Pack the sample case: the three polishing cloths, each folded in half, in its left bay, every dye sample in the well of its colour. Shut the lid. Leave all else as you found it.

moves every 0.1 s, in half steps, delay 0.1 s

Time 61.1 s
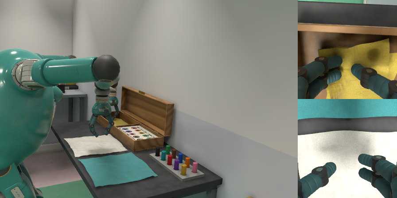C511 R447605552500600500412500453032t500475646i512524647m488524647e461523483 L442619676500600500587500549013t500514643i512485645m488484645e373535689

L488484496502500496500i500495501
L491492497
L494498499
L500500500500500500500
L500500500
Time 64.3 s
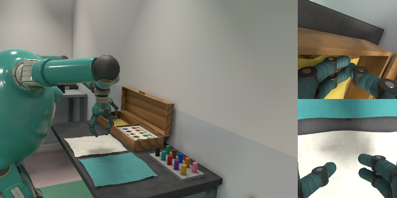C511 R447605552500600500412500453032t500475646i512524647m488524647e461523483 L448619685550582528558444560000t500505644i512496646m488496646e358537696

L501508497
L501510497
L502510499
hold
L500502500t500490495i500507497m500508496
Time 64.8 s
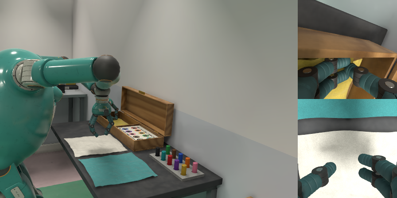C511 R447605552500600500412500453032t500475646i512524647m488524647e461523483 L449621685550582528558444560000t500505644i512497646m488496646e359539696

Lt500482489i500514493m500515492
Lt500478487i500517491m500518490
hold
hold
L500502500
hold
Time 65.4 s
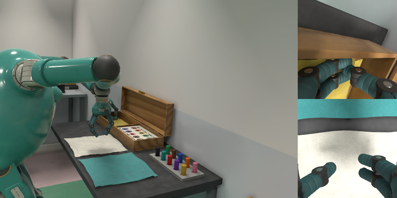C511 R447605552500600500412500453032t500475646i512524647m488524647e461523483 L449621685550582528558444560000t500501643i512499645m488499645e359539696

L500502500
hold
hold
hold
hold
hold
L500502500
L500504500
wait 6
L500504500
hold
hold
L501504502
hold
hold
hold
hold
L501504502
L504504502
L507504503
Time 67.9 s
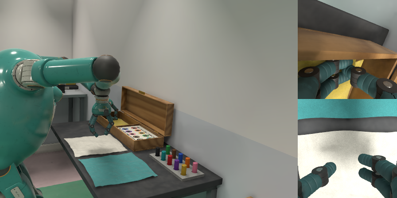C511 R447605552500600500412500453032t500475646i512524647m488524647e461523483 L449622685550582528558444560000t500501643i512500645m488499645e359539696

L509504503
L510504505
L510504505
L513504506
L513504506
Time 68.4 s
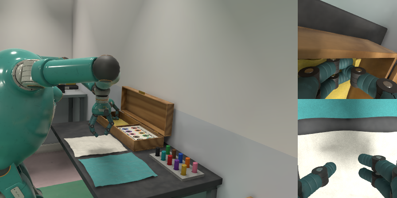C511 R447605552500600500412500453032t500475646i512524647m488524647e461523483 L451622686550582528558444560000t500501643i512500644m488499645e361540695

L513504506
L513504506
L510504505
L509506503
L508506505
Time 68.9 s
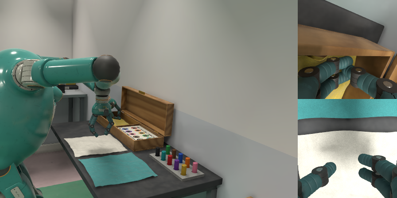C511 R447605552500600500412500453032t500475646i512524647m488524647e461523483 L454622687550582528558444560000t500501643i512500644m488499645e363540694

L505504504
hold
hold
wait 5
L500500500i500514492
L499492498t500490493i500507496m500508495e502488499
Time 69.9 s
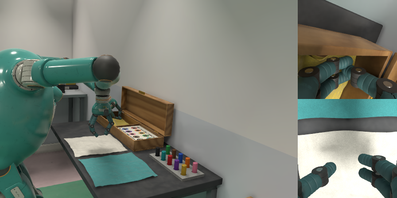C511 R447605552500600500412500453032t500475646i512524647m488524647e461523483 L455622688550582528558444559000t500501643i512499645m488499645e363540694

L499480496t500508500i500491500m500492500
L498470494t500520502i500482501m500482501
L495466492497504507500i500484501m500484501
L492460488494506513500t500517503i500484502m500484502
L491456487495508518500t500511501
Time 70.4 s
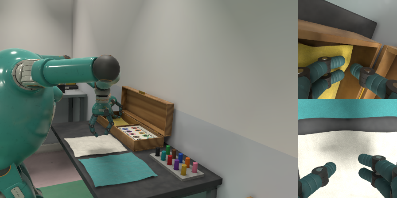C511 R447605552500600500412500453032t500475646i512524647m488524647e461523483 L454615686548584526561447559016t500517644i512484646m488484646e362534694

L489458483494510520500t500509501
L485462481494512523500t500503500
L481462479494512523500
L479464475493510522500t500499500
L478466474493510522500
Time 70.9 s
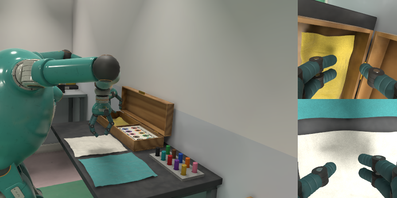C511 R447605552500600500412500453032t500475646i512524647m488524647e461523483 L450604680533593517575463555032t500526645i512477646m488477647e363526693

L476468470493512522500t500499500
L475470469494512520500e509474492
L476476470495510518500
L478482474495506515500
L482488480496504512500
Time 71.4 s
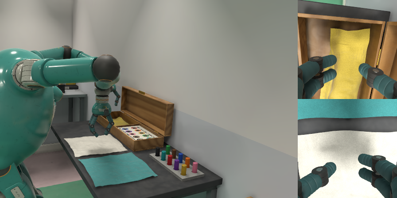C511 R447605552500600500412500453032t500475646i512524647m488524647e461523483 L443596672517598508585481549032t500525645i512477646m488477647e365520692

L490492488498504508500
L496496493
hold
L500500500498500501500
hold
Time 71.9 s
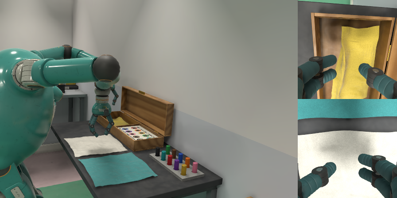C511 R447605552500600500412500453032t500475646i512524647m488524647e461523483 L441595670513599507587486548032t500525645i512477646m488477647e366520691

hold
L497500492
L492500481
L486500468499500503500
L480500455
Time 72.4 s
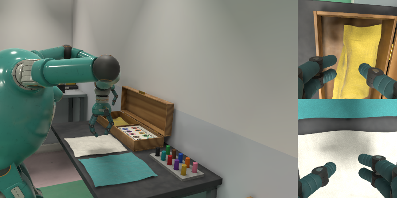C511 R447605552500600500412500453032t500475646i512524647m488524647e461523483 L439595667512599506587487548032t500525645i512477646m488477647e366519691

L476500442499500503500
L475502433498500504500
L475502428496500505500
L475502428496500505500
L477502429498500504500
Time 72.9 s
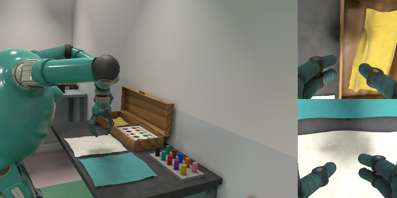C511 R447605552500600500412500453032t500475646i512524647m488524647e461523483 L433595650509600504587490548032t500525645i512477646m488477647e370519689

L482504428498500504500e533492478
L483504427498500504500
L484504429499500506500
L486504428498500504500
L489506428498500504500
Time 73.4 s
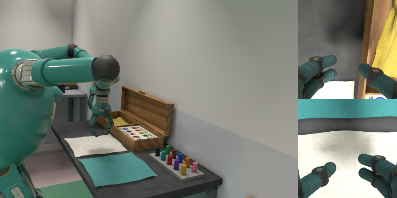C511 R447605552500600500412500453032t500475646i512524647m488524647e461523483 L428596630505600503587494548032t500525645i512477646m488477647e380518682

L491510427
L493512428498502504500
L493514428
L495516427497500502500
L497518426
